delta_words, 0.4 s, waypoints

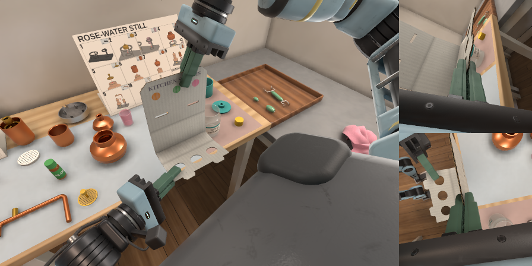R -31 215 356, -38 90 -19, -54 -5 84, 1. L -55 384 241, 57 10 82, 13 97 -21, 2. Base. Head -43 46. Camera 1321, 0 72 69, 100 0 0

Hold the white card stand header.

R left 2 away 3 tipaway 4 tipleft 3 close 1 L left 13 up 17 away 19 tipnear 15 tipright 9 close 1 B500500500
